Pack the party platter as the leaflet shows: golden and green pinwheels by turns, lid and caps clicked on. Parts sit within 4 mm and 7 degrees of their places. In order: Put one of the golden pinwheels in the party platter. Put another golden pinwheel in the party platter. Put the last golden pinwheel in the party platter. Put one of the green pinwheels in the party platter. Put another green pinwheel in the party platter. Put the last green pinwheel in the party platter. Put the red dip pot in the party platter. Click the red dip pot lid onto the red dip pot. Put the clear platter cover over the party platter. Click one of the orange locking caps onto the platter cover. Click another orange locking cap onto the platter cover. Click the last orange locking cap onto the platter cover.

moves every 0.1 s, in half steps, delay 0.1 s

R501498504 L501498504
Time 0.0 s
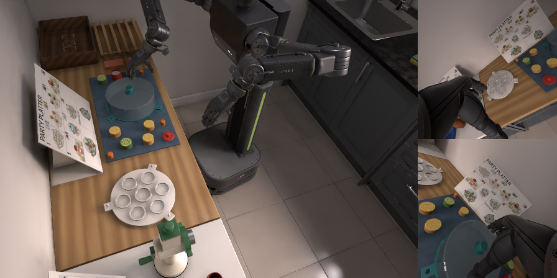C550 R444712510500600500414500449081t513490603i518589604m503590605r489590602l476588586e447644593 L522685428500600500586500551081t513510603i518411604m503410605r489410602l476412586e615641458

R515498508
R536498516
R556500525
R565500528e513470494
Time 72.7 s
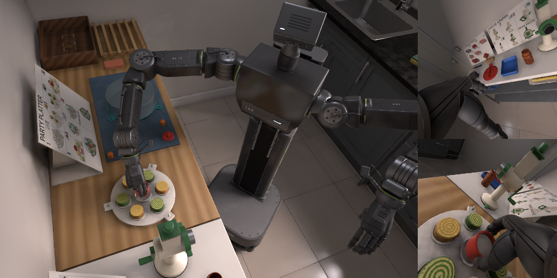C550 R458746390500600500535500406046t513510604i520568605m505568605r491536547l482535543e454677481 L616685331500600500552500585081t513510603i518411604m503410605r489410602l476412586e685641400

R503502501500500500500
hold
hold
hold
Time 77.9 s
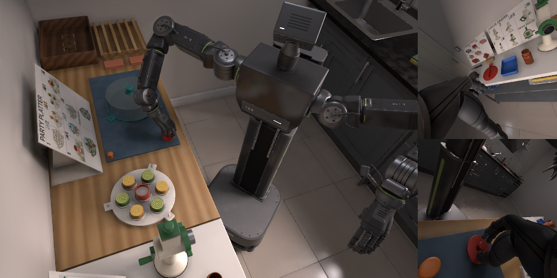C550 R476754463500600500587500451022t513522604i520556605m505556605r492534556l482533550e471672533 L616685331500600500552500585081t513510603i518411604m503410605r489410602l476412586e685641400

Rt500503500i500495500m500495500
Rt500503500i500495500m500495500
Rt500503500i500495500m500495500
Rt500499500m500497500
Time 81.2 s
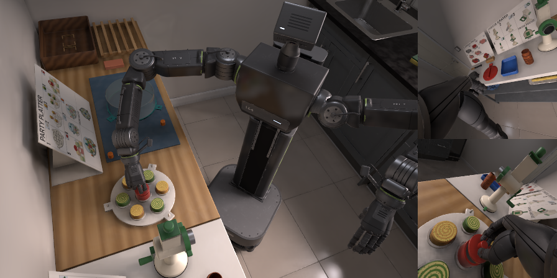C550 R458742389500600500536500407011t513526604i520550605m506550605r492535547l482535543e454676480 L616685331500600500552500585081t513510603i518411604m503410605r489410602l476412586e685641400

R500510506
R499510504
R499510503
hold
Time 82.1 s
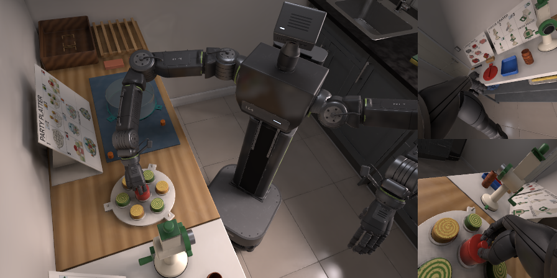C550 R458745389500600500536500407011t513526604i520550605m506549605r492535547l482535543e454677480 L616685331500600500552500585081t513510603i518411604m503410605r489410602l476412586e685641400

R501514502m500493497
R501514502t501515495
hold
hold
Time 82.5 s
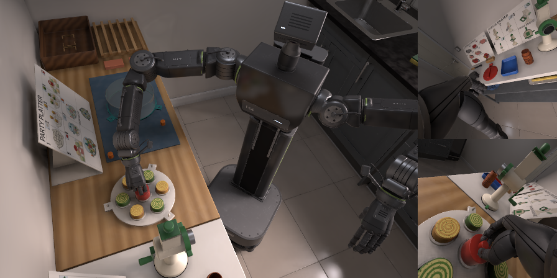C550 R458746389500600499536499407010t513526604i520549605m505548604r491536547l482535543e454677480 L617685331500600500552500585081t513510603i518411604m503410605r489410602l476412586e685641400

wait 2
R499504503t501508498i499497499m500497499
R499498503t501500500i500499500m500499500
R499496503t500499500i500501500m500501500
Rt500499500i500502500m500502500
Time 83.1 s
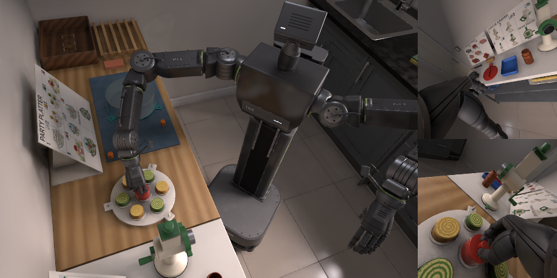C550 R458746389500600500536500407011t513525604i520549605m506548604r491536547l482535543e454678480 L617685331500600500552500585081t513510603i518411604m503410605r489410602l476412586e685641400

Rt499499500i500502500m500503500
Rt499498500i500502500m500503500
Rt500497500i500502500
Rt500499500
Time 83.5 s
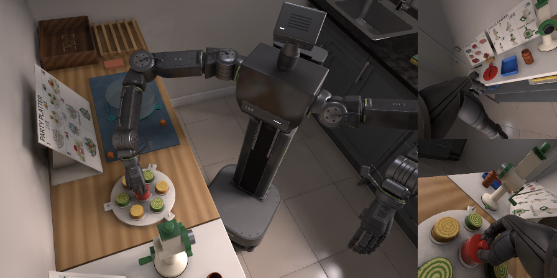C550 R458746389500600500536500407016t513523604i520552605m506551604r491536547l482535543e454677480 L616685331500600500552500585081t513510603i518411604m503410605r489410602l476412586e685641400

Ri500503500m500504500r500499502l500499502
R503494501i500503500r500499503l500498504
R503472501m500503501r501497504l500499503
R501448502r500499505
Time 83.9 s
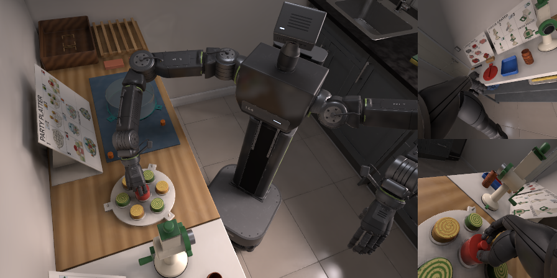C550 R458745389500600500536500407021t513522604i520555605m506555604r491535550l481533546e454677480 L616685331500600500552500585081t513510603i518411604m503410605r489410602l476412586e685641400

R501430502i500501500l501500501
R501424502r500501503l501500501
R501422502r500500502l500500501e498470507
R501428502l500500501e502470506
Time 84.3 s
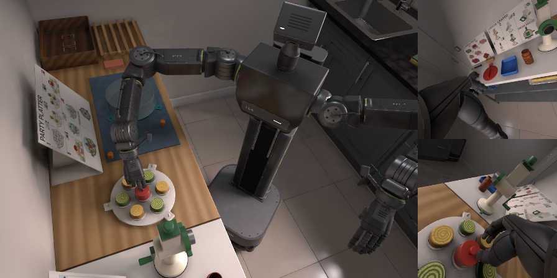C550 R458734389500600500536500407022t513522604i520556605m506556605r492534554l482533547e454674482 L616685331500600500552500585081t513510603i518411604m503410605r489410602l476412586e685641400

R503448501l500500501
Rl500500501
R501490502l500500501
Rl500500501
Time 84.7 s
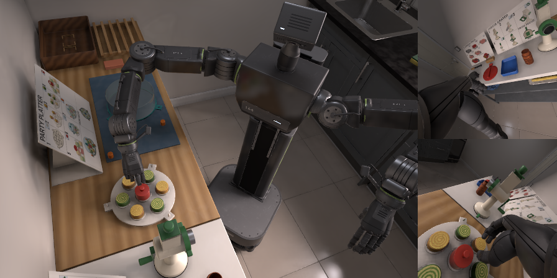C550 R458726389500600500536500407022t513522604i520556605m506556605r492534555l482533548e454670483 L616685331500600500552500585081t513510603i518411604m503410605r489410602l476412586e685641400

hold
Rl501500501 B500500499
B500500491
B500500475
B500500458
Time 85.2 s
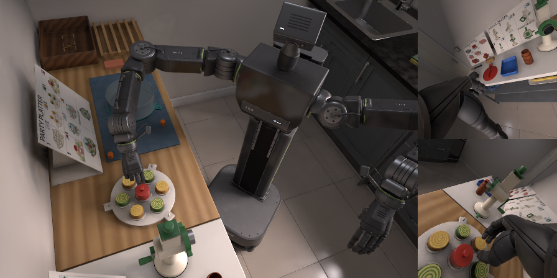C550 R458726390500600500535500406022t513522604i520556605m506556605r492534555l482533550e454670484 L615685330500600500553500585081t513510603i518411604m503410605r489410602l476412586e684641399

B500500445
B500500437
B500500433
B500500436
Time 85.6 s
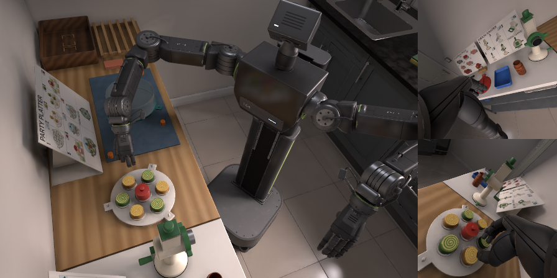C550 R446726411500600500521500402022t513522604i520556605m506556605r492534555l482533550e457670504 L593685328500600500565500576081t513510603i518411604m503410605r489410602l476412586e672641385

B500500444
B500500456
B500500472
hold
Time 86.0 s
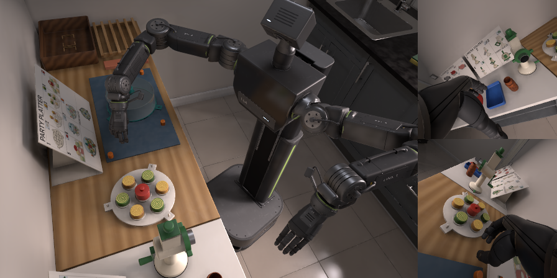C550 R438726435500600500504500400022t513522604i520556605m506556605r492534555l482533550e465670525 L569685328500600500577499564081t513510603i518411604m503410605r489410602l476412586e656641372

hold
hold
hold
hold
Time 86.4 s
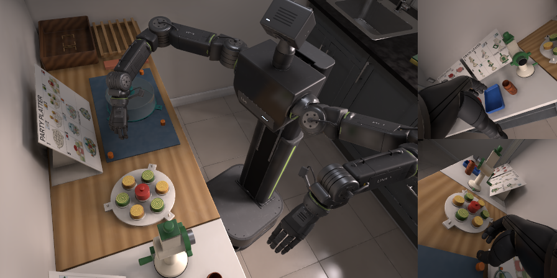C550 R438726438500600500502500400022t513522604i520556605m506556605r492534555l482533550e466670527 L566685329500600500578500562081t513510603i518411604m503410605r489410602l476412586e654641370

R496492522500504500500t500499500i500501500m500502500
R492484542500506500500t500493500i500507500m500507500
R488474569500512500500t500491500i500509500m500509500
R486470590500514500500
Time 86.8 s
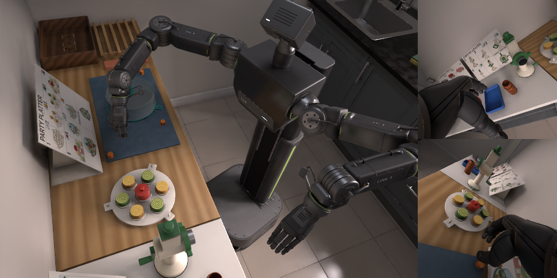C550 R437725440500600500500500400026t513520604i520559605m506559605r492534555l482533550e466670530 L566685328500600500578500562081t513510603i518411604m503410605r489410602l476412586e655641370

R482470610500518500500
R480472625500520500500
R481480634500522500500
R482488637500524500500
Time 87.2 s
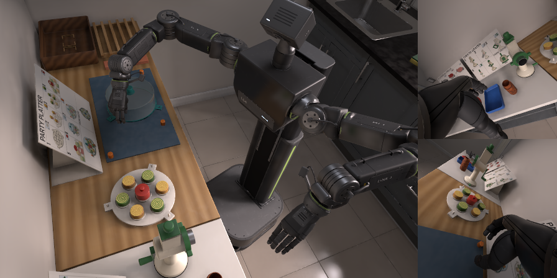C550 R433720457500600499490499400040t513513604i520566605m506565605r492534555l482533550e473670543 L566685329500600500578500562081t513510603i518411604m503410605r489410602l476412586e655641370

R484498639502524499500
R487508640502524499500
R489520640502522499500
R489526635500522500500
